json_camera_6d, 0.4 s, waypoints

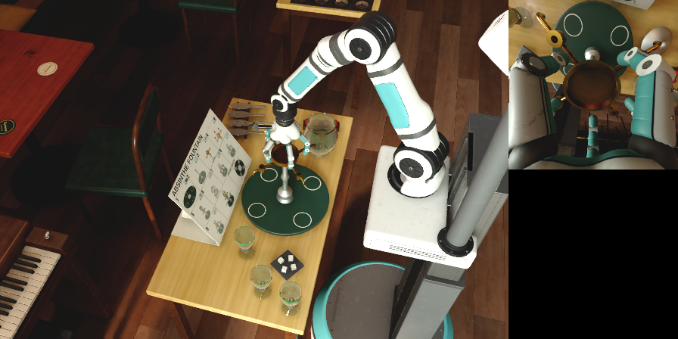R 107 -65 1745, 5 62 78, 86 -43 28, 119, tips 0 -67 146, 64 -21 146, 40 55 147, -40 55 147, -64 -21 146. Base. Camera 1609, -5 -62 -78
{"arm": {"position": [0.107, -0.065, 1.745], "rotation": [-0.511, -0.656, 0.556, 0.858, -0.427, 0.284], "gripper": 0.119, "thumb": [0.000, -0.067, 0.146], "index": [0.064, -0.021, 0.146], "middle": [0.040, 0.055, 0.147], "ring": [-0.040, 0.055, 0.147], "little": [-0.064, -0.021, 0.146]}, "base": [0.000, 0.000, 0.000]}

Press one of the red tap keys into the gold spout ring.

{"arm": {"position": [0.134, -0.122, 1.758], "rotation": [-0.504, -0.628, 0.593, 0.861, -0.420, 0.287], "gripper": 0.089, "thumb": [0.000, -0.055, 0.146], "index": [0.046, -0.015, 0.146], "middle": [0.029, 0.040, 0.147], "ring": [-0.029, 0.040, 0.147], "little": [-0.047, -0.015, 0.146]}, "base": [0.000, 0.000, 0.000]}
